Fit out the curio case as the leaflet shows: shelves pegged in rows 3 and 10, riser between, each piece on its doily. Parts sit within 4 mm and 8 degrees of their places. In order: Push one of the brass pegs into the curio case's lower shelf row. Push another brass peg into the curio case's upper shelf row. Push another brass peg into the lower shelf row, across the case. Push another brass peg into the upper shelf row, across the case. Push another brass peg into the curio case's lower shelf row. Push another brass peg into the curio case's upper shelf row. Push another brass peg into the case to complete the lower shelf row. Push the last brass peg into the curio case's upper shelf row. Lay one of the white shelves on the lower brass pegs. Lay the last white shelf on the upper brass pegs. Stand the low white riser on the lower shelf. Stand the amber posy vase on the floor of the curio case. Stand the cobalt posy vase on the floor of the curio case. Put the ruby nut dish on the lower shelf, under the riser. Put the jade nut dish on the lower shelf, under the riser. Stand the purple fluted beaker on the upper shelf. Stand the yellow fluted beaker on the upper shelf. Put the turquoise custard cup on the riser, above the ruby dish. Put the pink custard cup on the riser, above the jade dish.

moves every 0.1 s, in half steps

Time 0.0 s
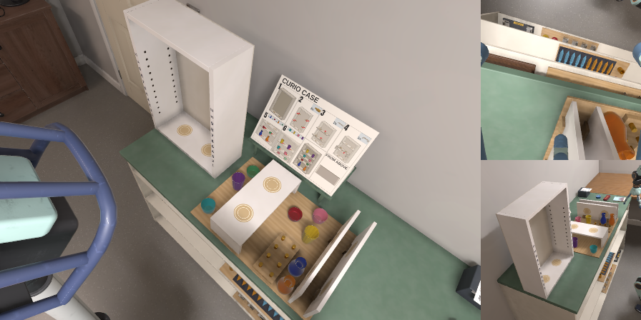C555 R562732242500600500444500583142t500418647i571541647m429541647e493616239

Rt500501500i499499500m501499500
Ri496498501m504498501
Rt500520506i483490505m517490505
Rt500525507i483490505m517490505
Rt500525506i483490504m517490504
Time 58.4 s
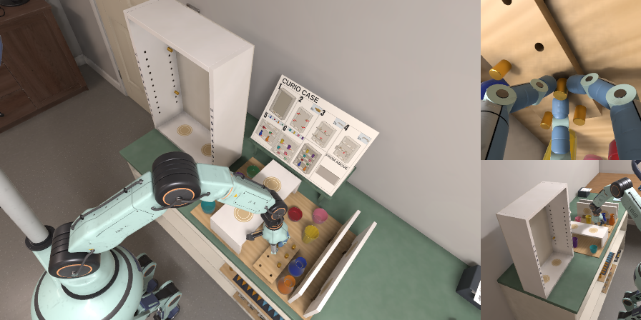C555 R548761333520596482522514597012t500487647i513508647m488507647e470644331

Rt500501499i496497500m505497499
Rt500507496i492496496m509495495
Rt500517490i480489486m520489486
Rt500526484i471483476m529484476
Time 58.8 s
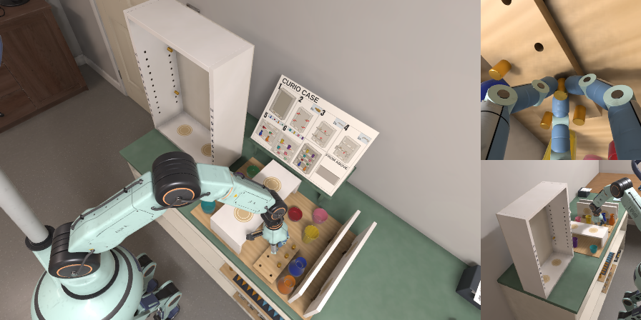C555 R548761333520596482522514597008t500488646i511507646m490506646e470644331

Rt500526483i470482474m530483474
Rm529483475
hold
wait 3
R500494500
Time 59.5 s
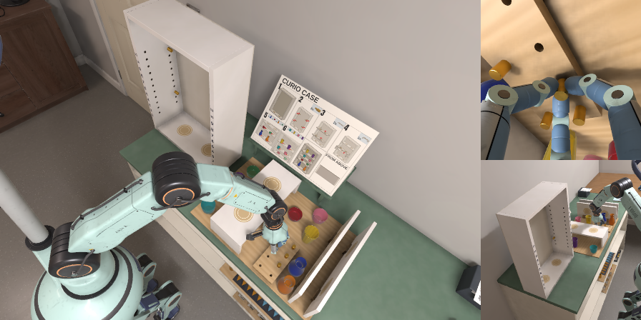C555 R548761333520596482522514597007t500489646i511507646m490505646e470644331

R500486500
R500474500
R499460498
R499442498
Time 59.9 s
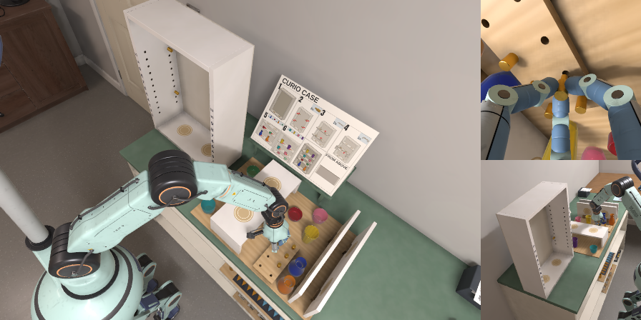C555 R548756333520596482522514597007t500489646i511507646m490505646e468641331

R498426501
R487420502496494502500
R473422505492488506500
R450430508485480510500
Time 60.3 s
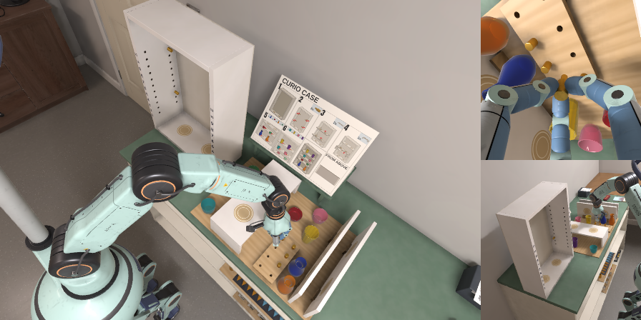C555 R545739333520596480517516597007t500489646i511507646m490505646e460633329

R428442512479472515500
R413450519473466518500
R406456523471462517500
R402456528467460519500
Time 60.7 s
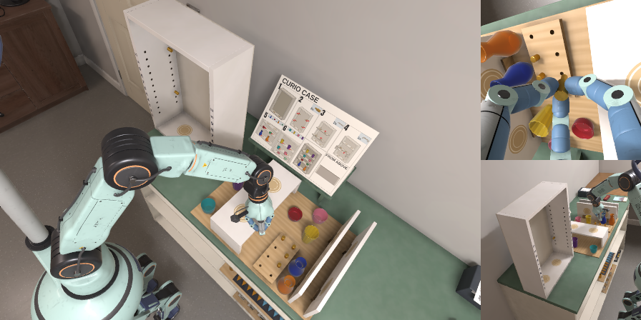C555 R527727337516593467491535593007t500489646i511507646m490505646e447624332

R404458531466460517500
R405458537465460515500
R407456543463460512500
R412456547463462510500
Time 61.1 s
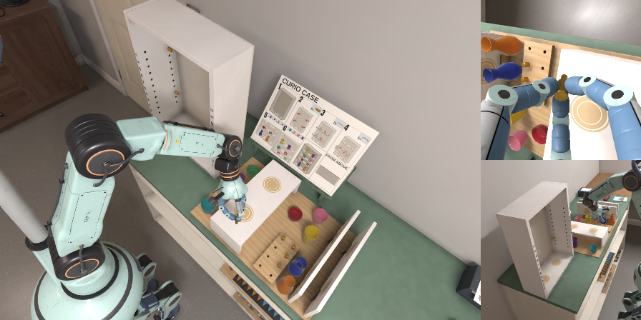C555 R507717344520584449460554574007t500489646i511507646m491505646e433618334

R414456555462462508500
R418456560462462504500
R421454565461462502500
R424454572462464499500i470481474m528483477
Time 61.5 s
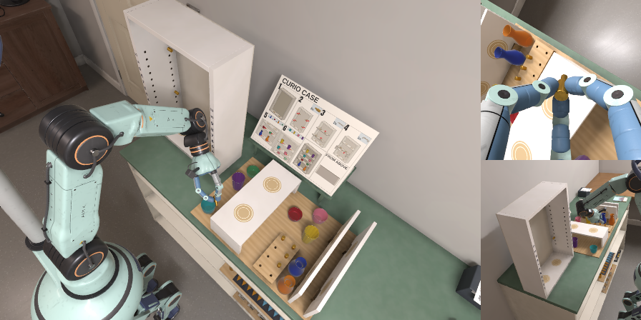C555 R489706356535568435442570541007t500489646i511507646m491505646e424616338

R426454580462464495500
R432454586461466490500
R438454590462466488500
R443454596463466485500
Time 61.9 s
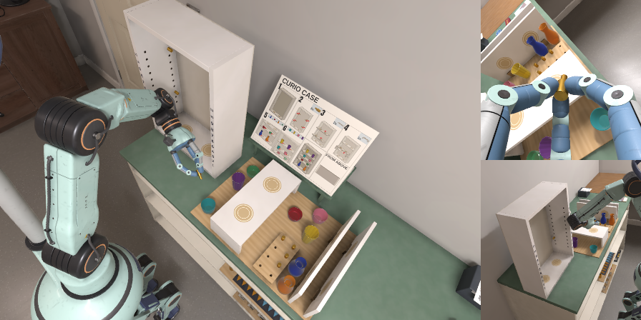C555 R475695374557545432441580503007t500489646i511507646m490505646e418619347

R449456598467470483500
R455458601472472481500
R461458605473472478500
R469458606477474476500
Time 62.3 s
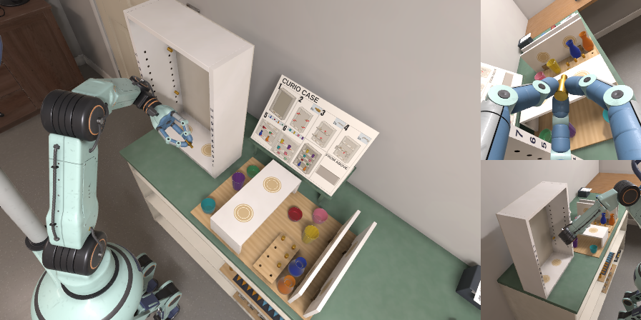C555 R465684396576521439455585473007t500489646i511507646m490505646e413625360

R478460607479476477500
R495468601485480479500
R516478593489484483500
R540488583493490490500
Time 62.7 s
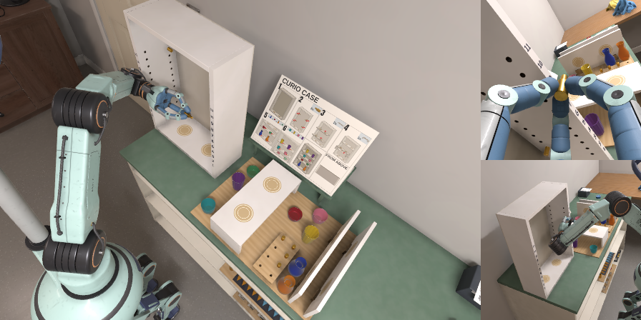C555 R464676418586503449472587458007t500489646i511507646m490505646e410635372

R559496571
R570500567498496496500t501524485i470480473m529484477
R572502567
R572502562
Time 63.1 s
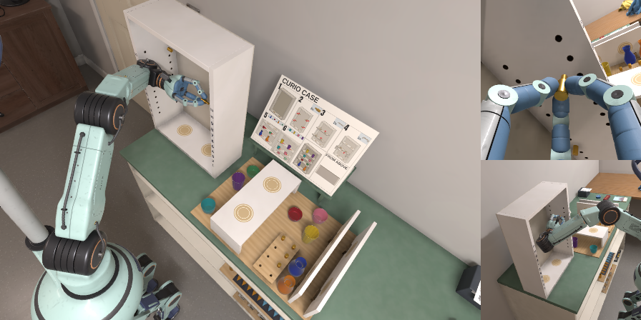C555 R478675433587501450475587457007t500489646i511506646m491505646e415647382

R569502557
R567502549
R559504537
R548504525
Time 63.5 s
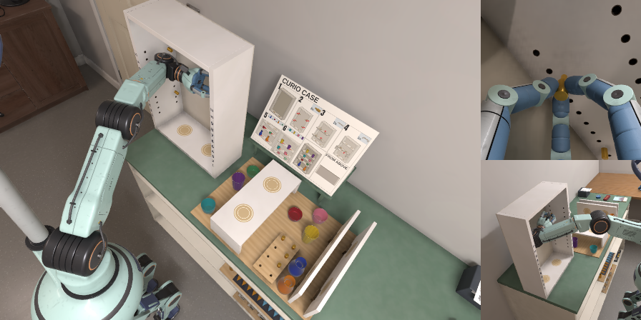C555 R492675443587501450475587457007t500489646i511506646m491505646e420662390

R538502517
R525500510
hold
hold
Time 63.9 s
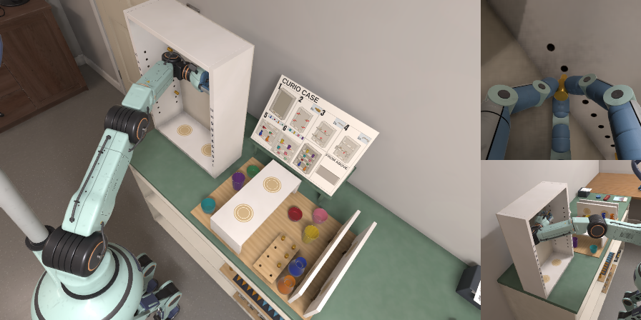C555 R497675445587500451475587456007t500489646i511506646m491505646e423668392

hold
hold
hold
R504500498
R506498495
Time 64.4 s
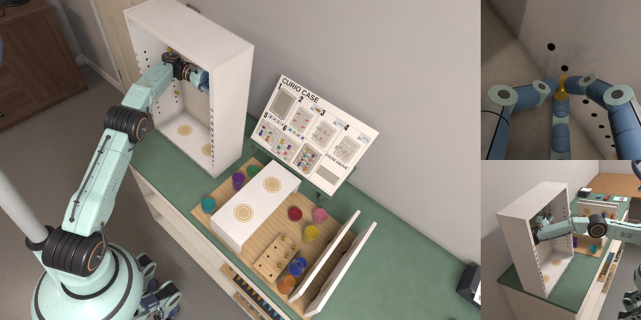C555 R497675445587500451476587456007t500489646i511506646m491505646e423667391

R508498494
R510498493
R510498493
R508498494
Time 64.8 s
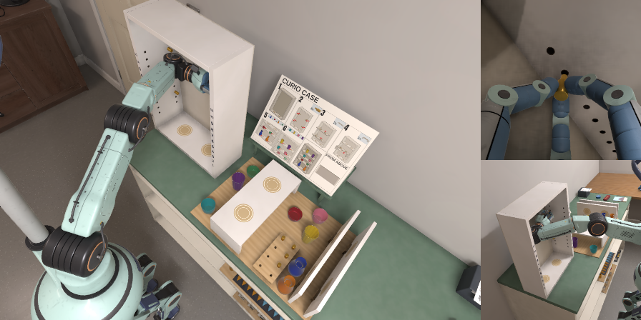C555 R499675444587500451476587456007t500489646i511506646m491505646e424665390

R506498495
R507502496
R507504496
R509504495
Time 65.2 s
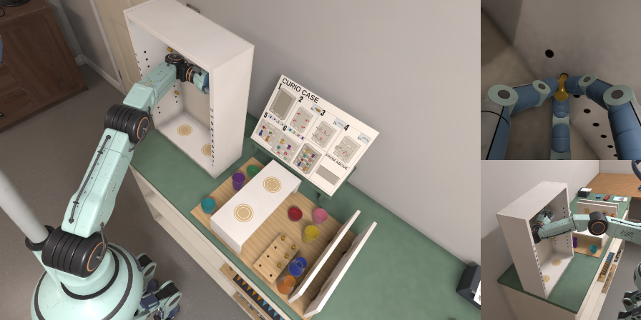C555 R501675443587500451476587456007t500489646i511506646m491505646e425664390

R510500493t501524485i470480472m528484478
R511500490
R511500490
R510500493
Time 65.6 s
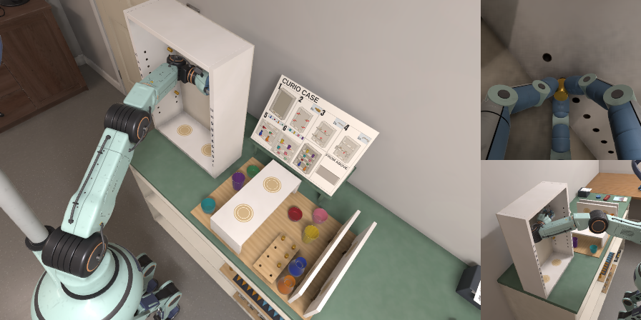C555 R503675441587500451476587456007t500489646i511506646m490505646e425662389

R509500491
R509500491
hold
hold
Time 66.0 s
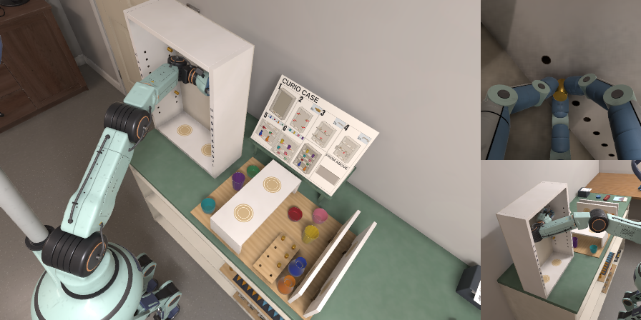C555 R503675440587500451476587456007t500489646i511506645m490505646e426661388

R502500499
hold
Rt501525484i470481473
Rt501524485m528484478
R500500500t501524485
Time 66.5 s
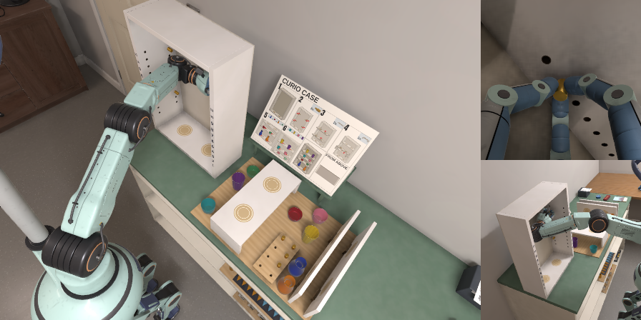C555 R503675441587500451476587456007t500489646i511506645m490505646e426662388

Rt501524485
Rt501525485
Rt501525485
Rt501522486i472482476m526485480
R503500496t501511495i486491492m512493493
R506500495t500499500i501500500m500501500
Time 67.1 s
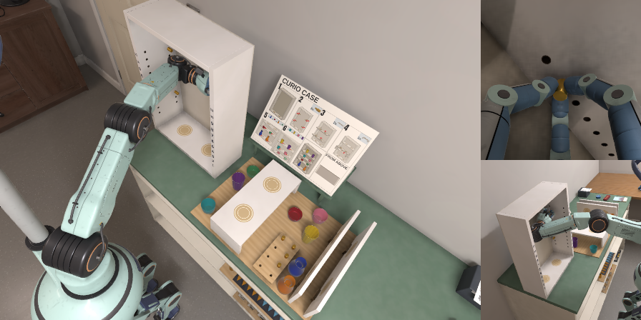C555 R503675440587500451476587456008t500488647i511506646m490505646e426662388

Rt500498500i502501500m498501500
R506500495t500496500i504502500m497502500
Rt500494499i506504500m494504499
Rt500494499i508505502m494505500
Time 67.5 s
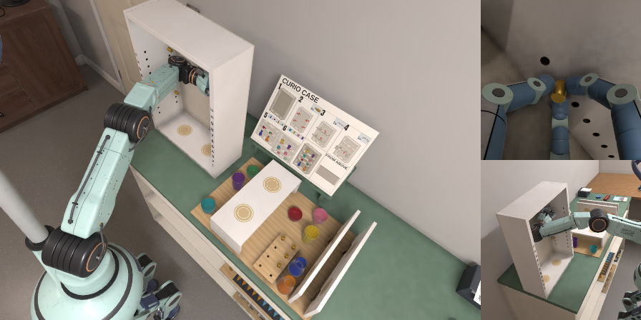C555 R504675440587500451476587456014t500484647i512506644m487507646e426661388

Rt500497500i509506503m496503501
Ri510507504m499501501
Ri510507504
Ri511507504
R503500496i511507504
Ri511507505
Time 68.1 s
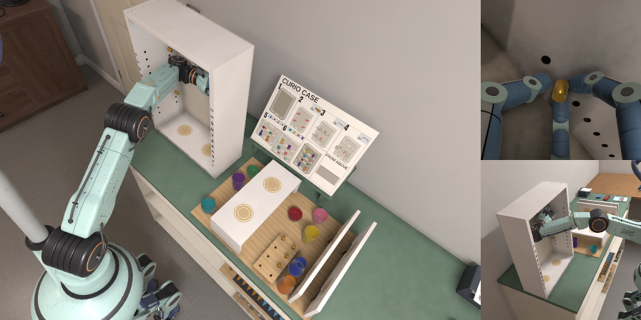C555 R504675440587500451476587456023t500480647i516509644m483510647e426661388

R492500502i511507505
R478500509i512508505
R456500507
R435502500i497498499
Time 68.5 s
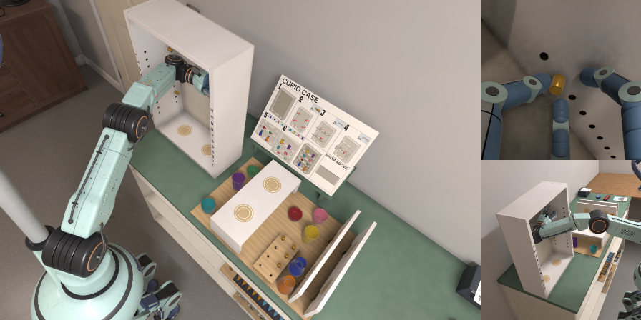C555 R498675441587500451476587456032t500480647i527516649m483510647e424661389

R418500479i492495498
R408498457i491494498
R406498434
R406500420i497498499
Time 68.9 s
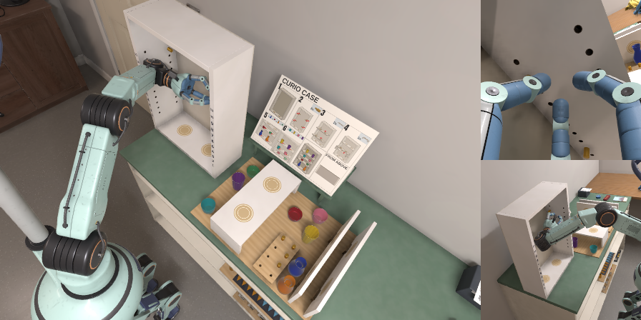C555 R479675433588499452477587456025t500480647i518511647m483510647e415646381

R416504415502506504500
R427508409505510506500
R450514402512516510500
R471522394517524516500
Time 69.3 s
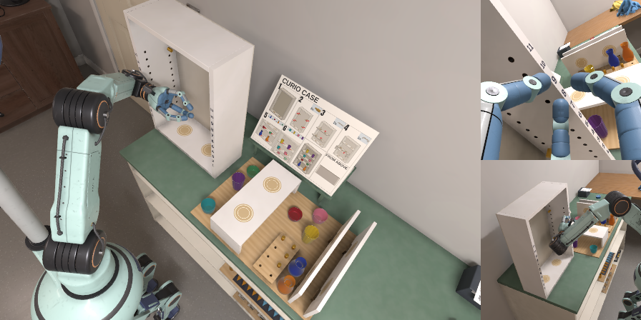C555 R464677412585504448472587461024t500480647i517510647m483510647e410632369

R492532387523532520500
R507538386526536520500
R519540387531540520500
R528540392534542519500
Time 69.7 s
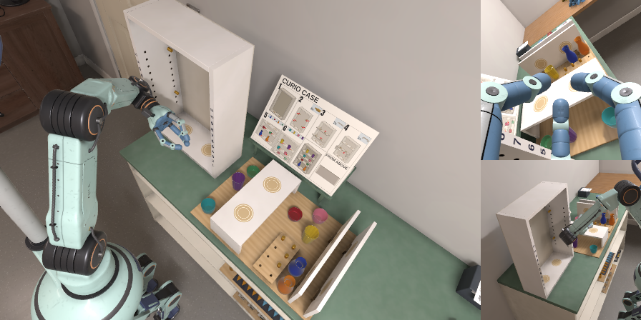C555 R464686387569526432453587486024t500480647i517510647m483510647e414623356

R533540398537542515500
R538540407538542512500
R543540413539544510500
R550538421538544508500
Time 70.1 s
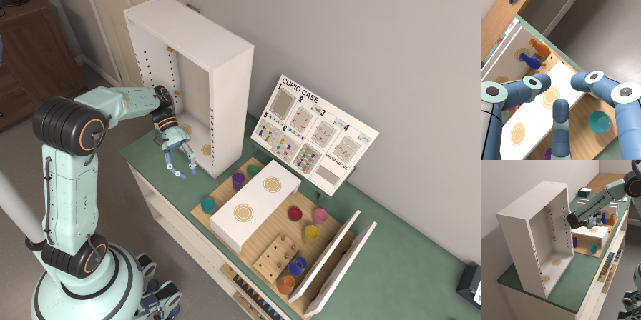C555 R471695366542551425447581525024t500480647i517510647m483510647e419617344

R556536429538544503500
R558536437537544502500
R562536441536544500500
R565536447534544496500
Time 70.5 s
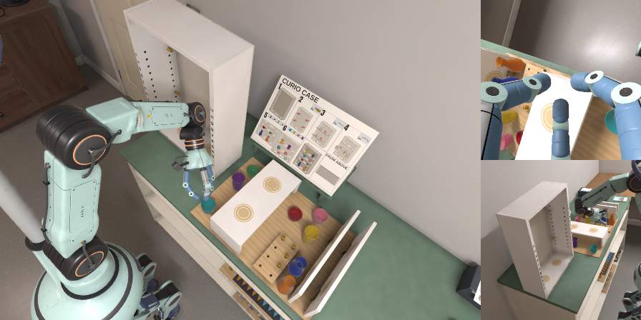C555 R483704352516572432461568563024t500480647i517510647m483510647e425616336

R569536454533544494500
R574536460532544493500
R575534466531542491500
R578534469532544488500
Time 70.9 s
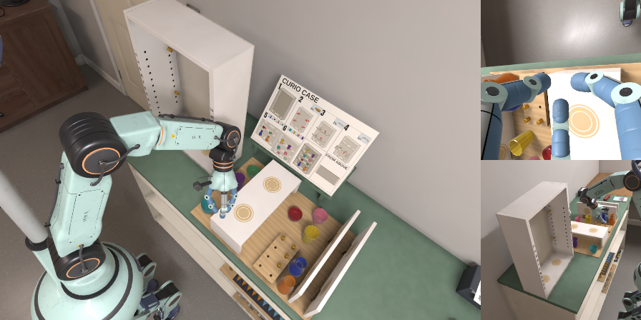C555 R499713343499586449490550586024t500480647i517510647m483510647e434618333

R583534473532546488500
R584534480529544487500
R588534484529546485500
R590534488529546485500
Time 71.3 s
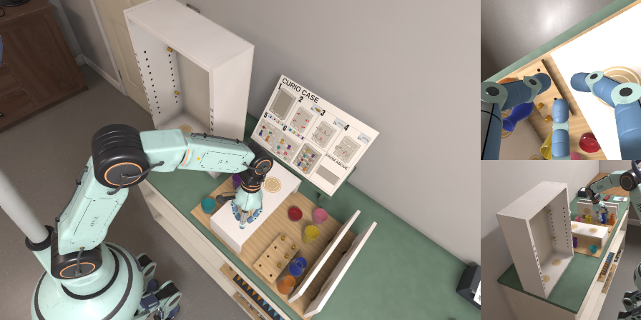C555 R515720339494595469521532592024t500480647i517510647m483510647e447624331

R593534493528546484500
R597534498528546484500
R598534504525546483500
R598536506525546483500
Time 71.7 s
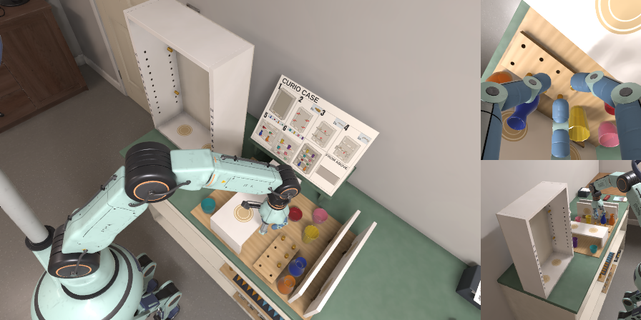C555 R539728339498600493559507580024t500480647i517510647m483510647e461633327

R585542508521538485500
R568552510518530486500
R547564510511522490500
R523572506506512495500
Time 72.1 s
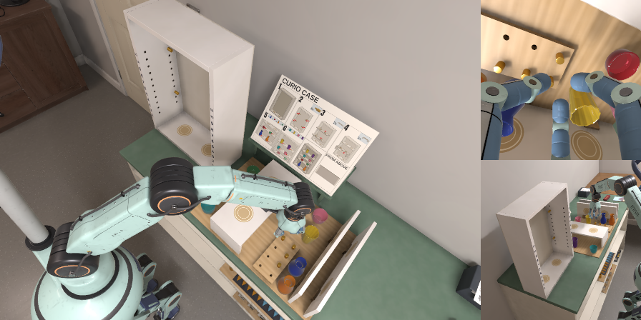C555 R555739340507600505577492563024t500480647i517510647m483510647e471643326

R507572505
R502560504501500497500
R499538503
R498516501
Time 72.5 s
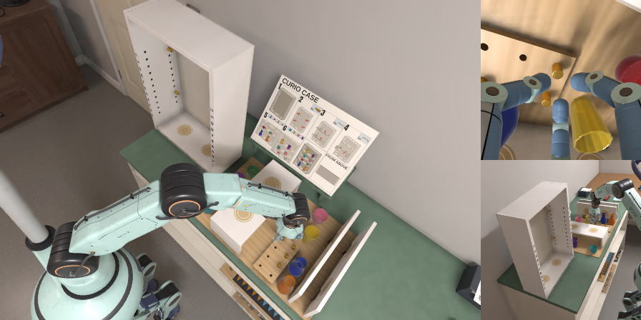C555 R556752341508599506578490561024t500480647i517510647m483510647e475648326

hold
hold
R500512500
R500526500
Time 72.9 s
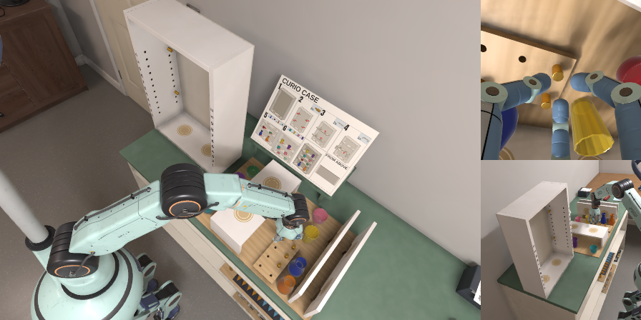C555 R556754341508599506578489562024t500480647i517510647m483510647e475649326

R500530500
R500528500
R500526500
R500520500
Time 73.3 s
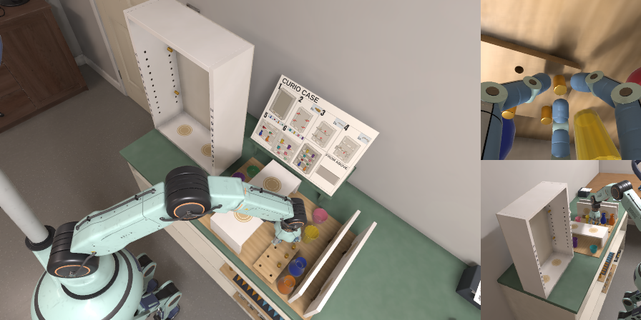C555 R556760341508599506578490562024t500480647i517510647m483510647e477652327

hold
hold
hold
Rt500505500i495497500m505498500
hold
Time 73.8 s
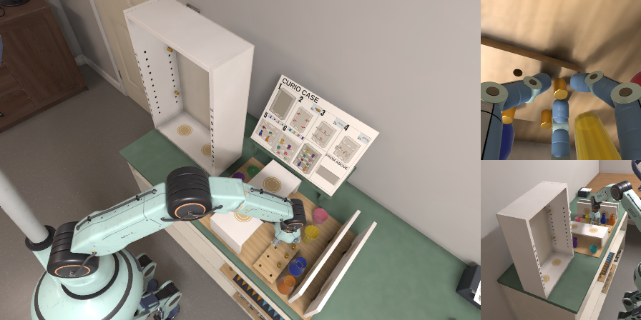C555 R556761341508599506578489562022t500481647i516509647m484509647e477652327

Rt500505500i495497500m505497500
Rt500505500i495497500m505497500
Rt500505500i495497500m505497500
Rt500501499i498499499m502499499
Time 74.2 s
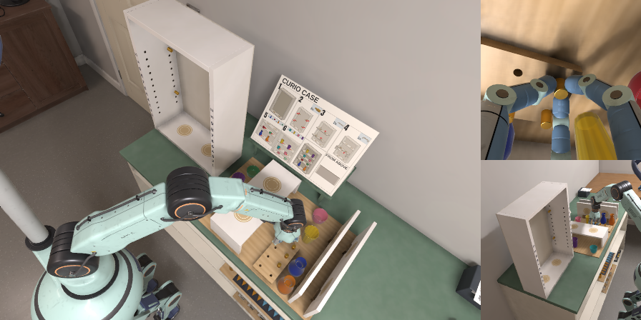C555 R556761341508599506578489562011t500486647i512507648m488507648e477652327

R500502500t500510494i486492491m513492491
Rt500520488i475486481m524485481
Rt500526483i469482473m531482473
Rt500525484i470483474m530483475
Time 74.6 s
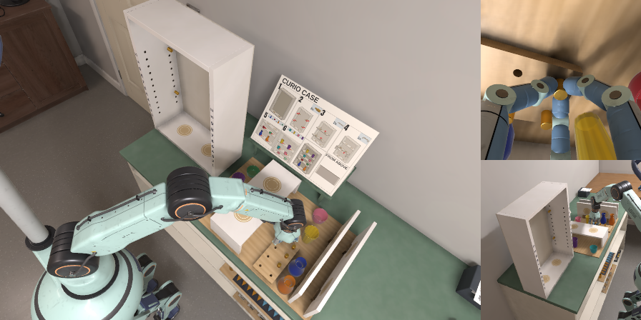C555 R556761341508599506578489562008t500488646i510506646m490506646e477652327

Ri470483475
hold
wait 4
R500494500
R500486500
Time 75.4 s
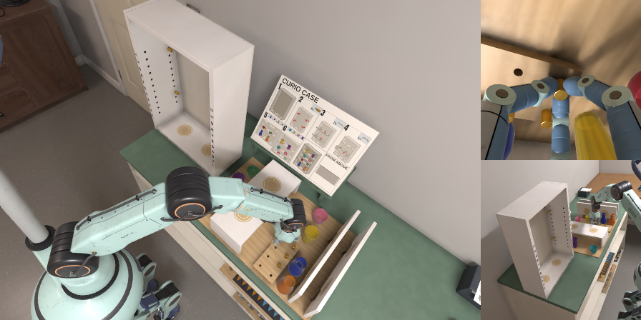C555 R556760341508599506578490562007t500488646i510506646m490506646e477652327

R500474500
R500458500
R500440500
R498424501501500502500
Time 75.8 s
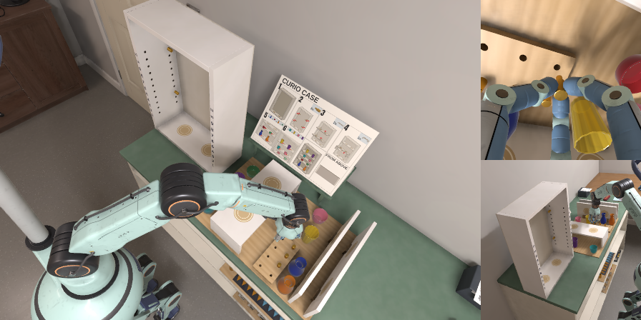C555 R556750341508599507578489562007t500488646i510506646m490506646e475648326

R485416505503498505500
R469420514506496508500
R445430524514494513500
R422444533517492520500
